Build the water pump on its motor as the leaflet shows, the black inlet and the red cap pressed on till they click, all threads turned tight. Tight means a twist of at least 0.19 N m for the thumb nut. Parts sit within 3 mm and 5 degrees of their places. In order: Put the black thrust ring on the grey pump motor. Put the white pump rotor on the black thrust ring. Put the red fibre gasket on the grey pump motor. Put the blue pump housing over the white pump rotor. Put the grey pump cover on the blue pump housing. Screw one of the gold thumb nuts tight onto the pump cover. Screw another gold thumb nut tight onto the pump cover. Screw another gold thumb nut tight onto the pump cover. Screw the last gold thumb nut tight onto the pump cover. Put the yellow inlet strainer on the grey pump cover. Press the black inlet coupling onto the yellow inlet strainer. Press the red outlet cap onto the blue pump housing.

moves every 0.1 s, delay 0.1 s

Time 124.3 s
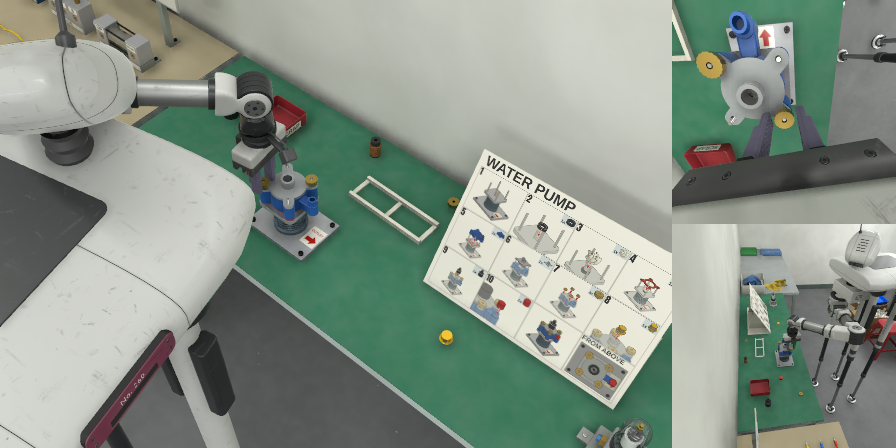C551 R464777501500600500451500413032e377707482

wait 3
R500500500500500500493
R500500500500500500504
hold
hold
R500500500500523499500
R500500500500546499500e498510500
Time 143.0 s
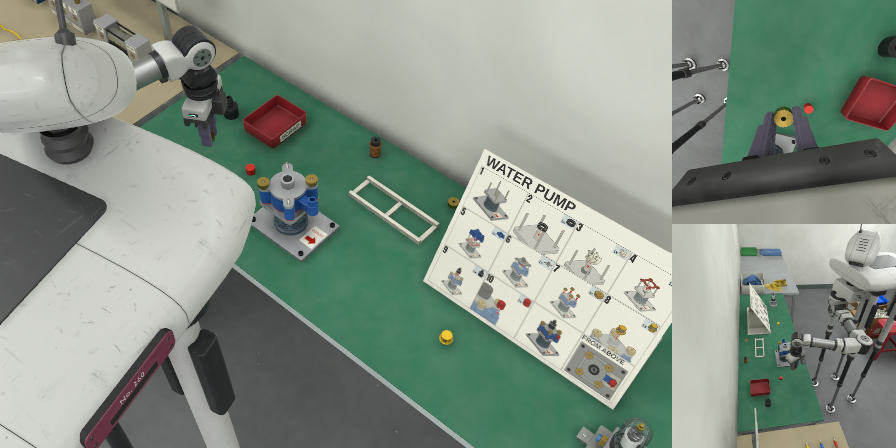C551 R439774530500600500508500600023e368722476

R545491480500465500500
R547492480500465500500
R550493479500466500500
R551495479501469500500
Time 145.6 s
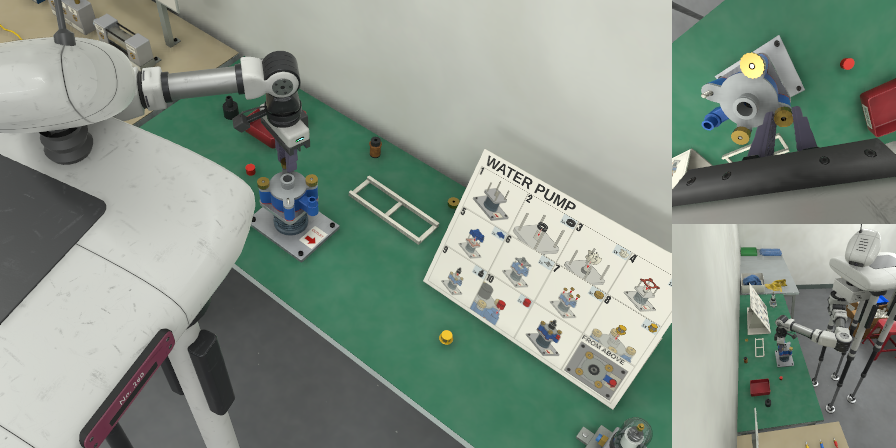C551 R476776514500600500461500592023e388720492

R500502499499558500500
R500502499499558500500
R500502499499558500500
R500502499499557500500
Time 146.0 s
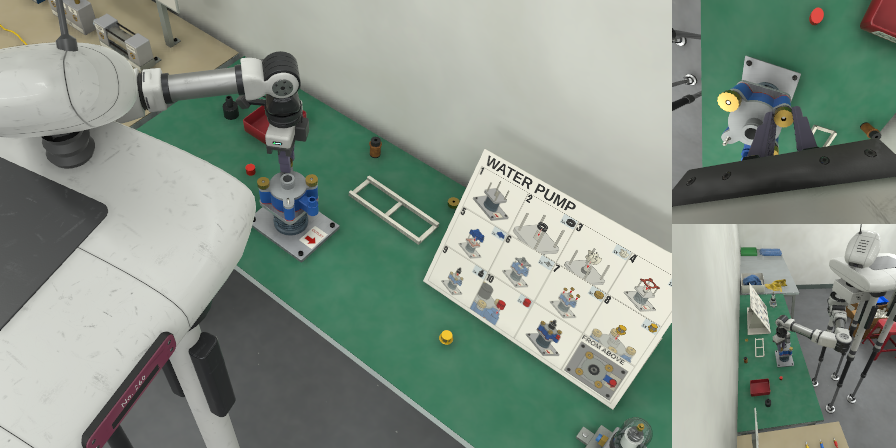C551 R476776514500600501528499596023e387721492

R500502499499557500500e500507501
R500502499499558500500
R500502499499558500500
R500502500498557501500
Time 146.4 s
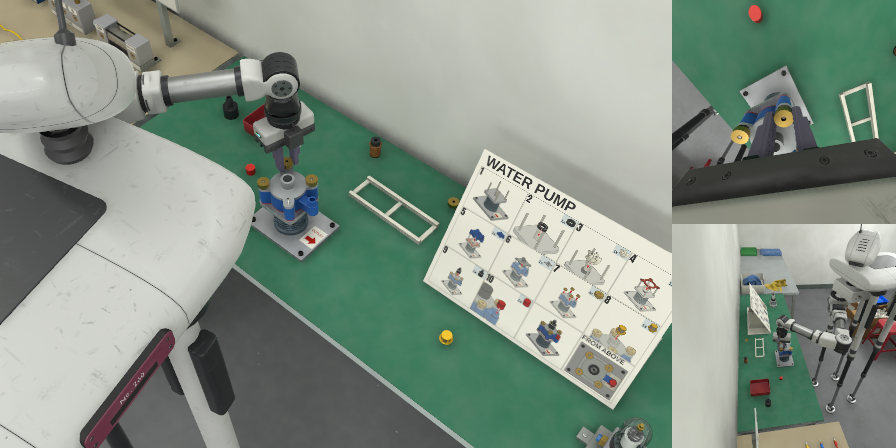C551 R476776514501600501592499539023e387722492

R500502500498557501500e501505502
R500502500499558500500
R500502500499558500500
R500502500499557500500
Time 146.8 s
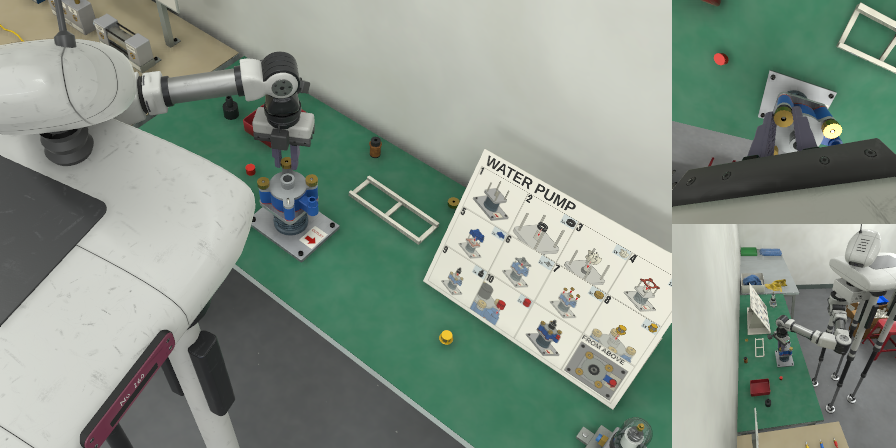C551 R475776514500600500596500473023e387724492

R500502500499557500500
R500502500499554500510
R500502499499536500509
R501502499
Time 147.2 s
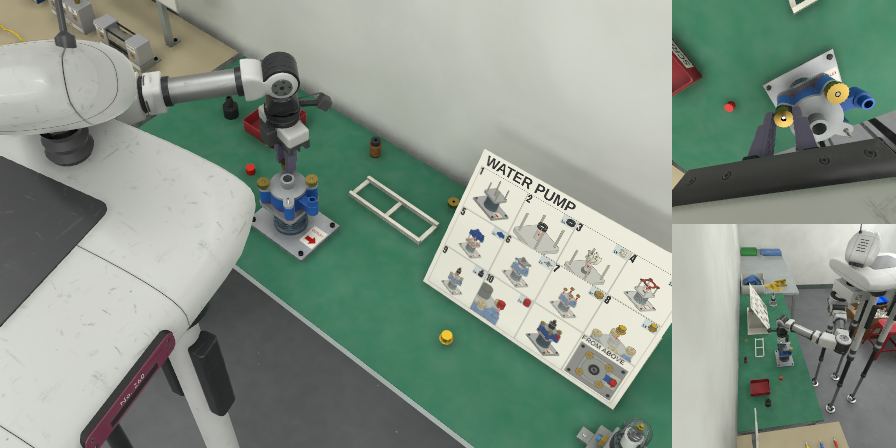C551 R475776514500600500544500410023e387723492

R501502500500503500500
R500500500
hold
hold
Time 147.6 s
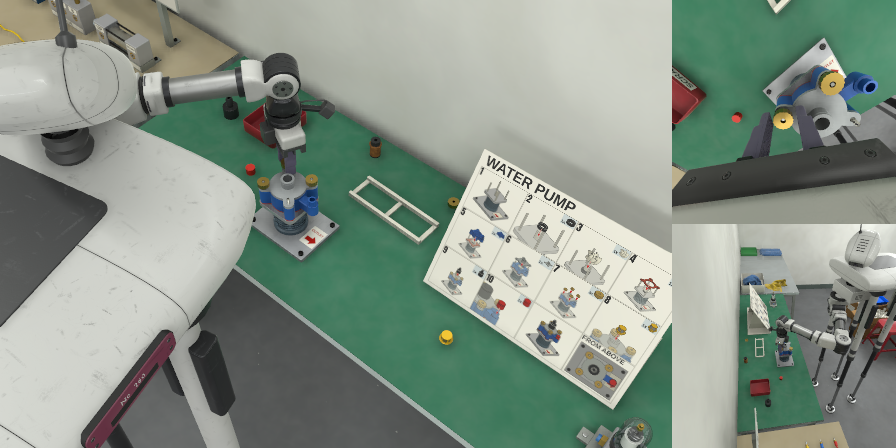C551 R475777514500600500538500408032e387723492

hold
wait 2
R500500500500477500500e500502500
R500500500500454500500
R500500500501441500500
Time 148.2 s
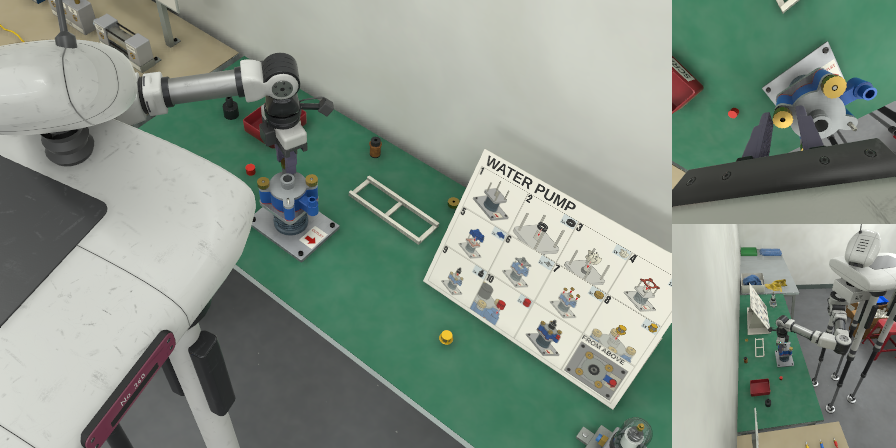C551 R475777514500600500563500422032e387724492

R500500501501440500500
R500500500501440500500e500500500
R500500500500440500500
R500500500500440500500
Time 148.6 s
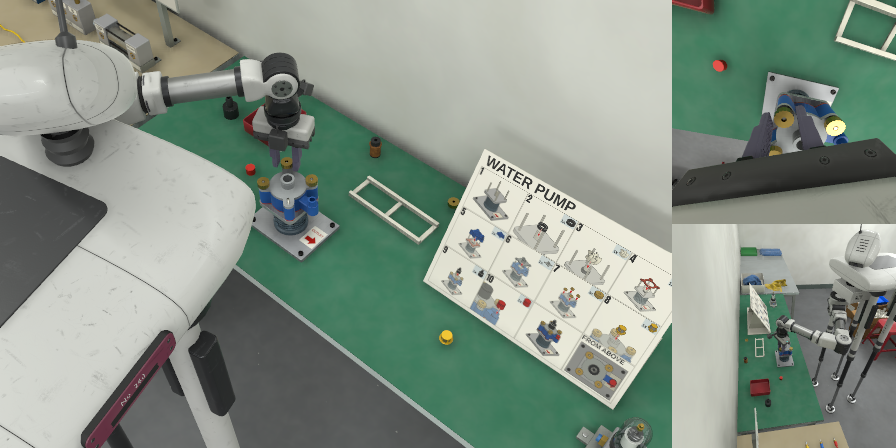C551 R475777514500600500599500483032e387723492

R500500500501440500500
R500500500501440500500
R500500500501439500500
R500500501500439500500e500499500
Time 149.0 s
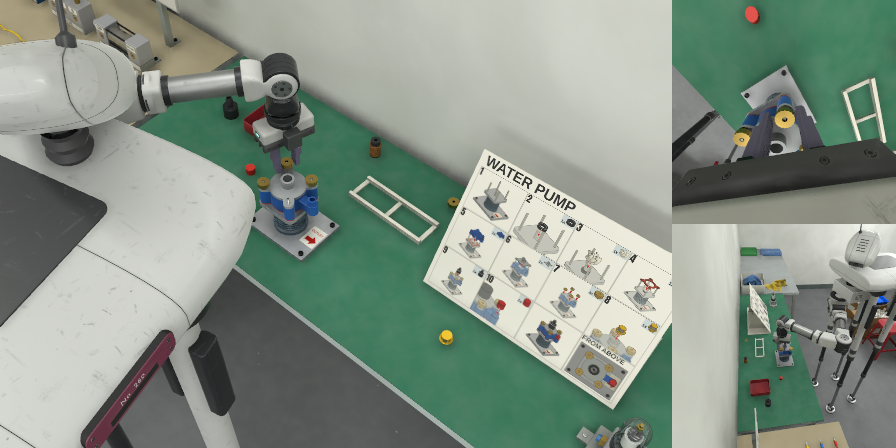C551 R475777514500600500572500569032e387722492

R500500500500440500500
R501500500500440500500
R501500500501440500500e500498500
R500500500501440500500
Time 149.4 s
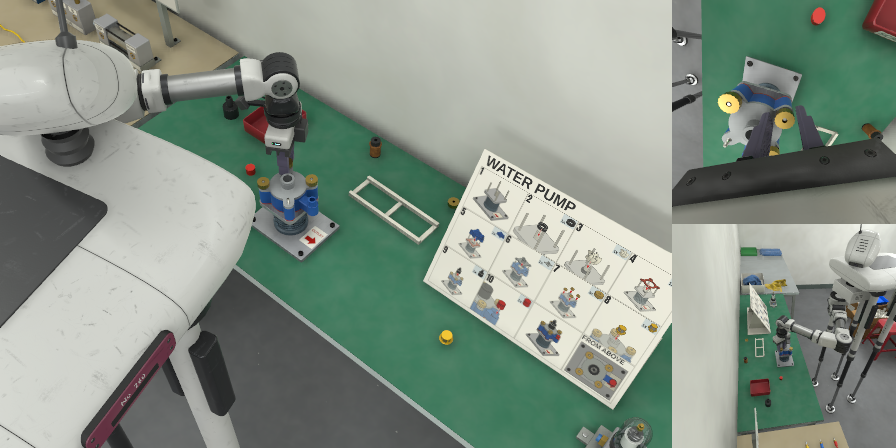C551 R475777514500600500508500600032e387721492

R500500500501440500500
R500500500500439500500
R500500500500439500500e500498500
R500500500500440501500
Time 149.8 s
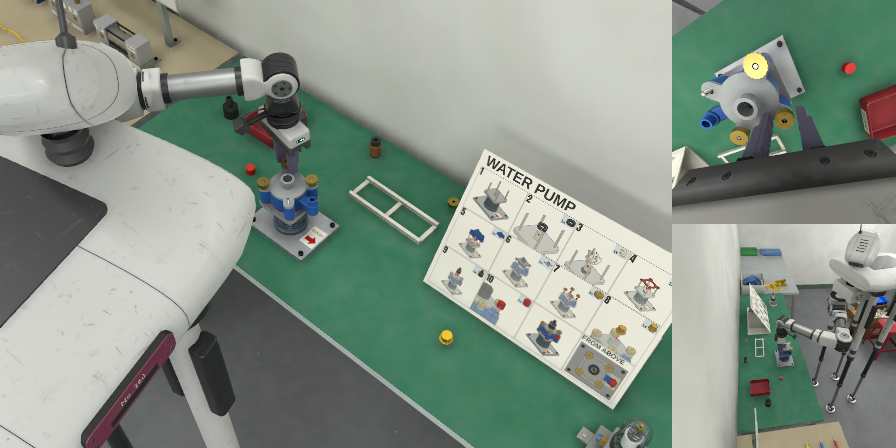C551 R475777514500600500432500573032e387720492

R500500500501440501500
R500500500501440500500
R500500500501440500500e498497499
R500500500500440500500
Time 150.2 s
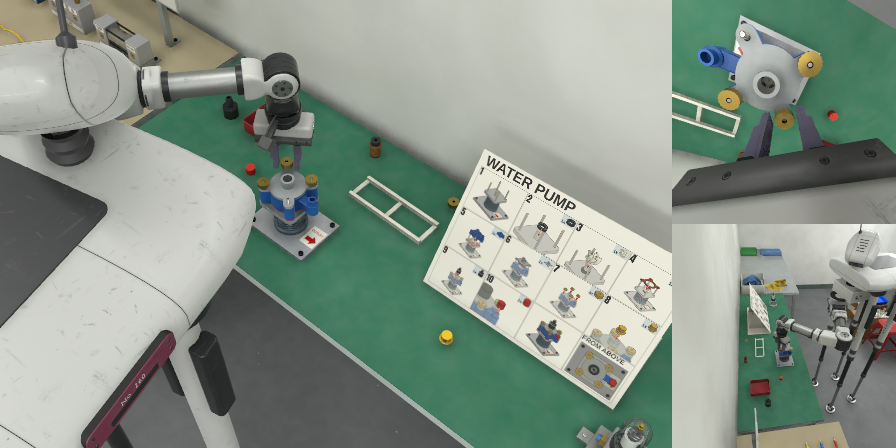C551 R475777514500600500401500490032e387718492

R500500500500440500500
R500500500501439501500
R500500500501439501500e500496500
R501500500501440500500
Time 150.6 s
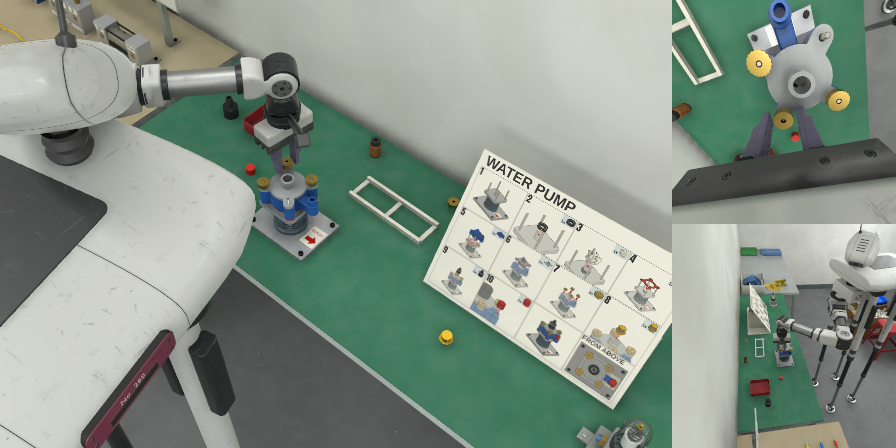C551 R475777514500600500441500420032e388716492

R500500500500445500486
R500500500500463500500
R500500500500484500500
hold
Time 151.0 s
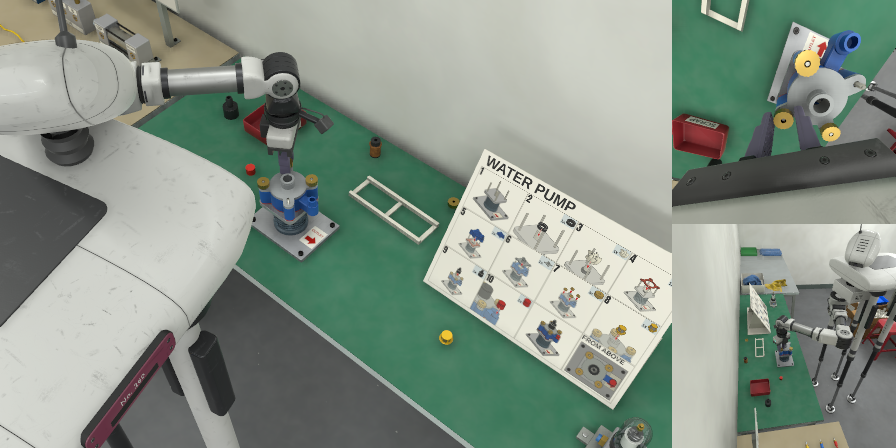C551 R476777514500600500490500401023e388715492

R500500500500500500500
hold
R500500500500500500494
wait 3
R500500500500523500500
R500500500500546500500
R500500500499559500500e500509501
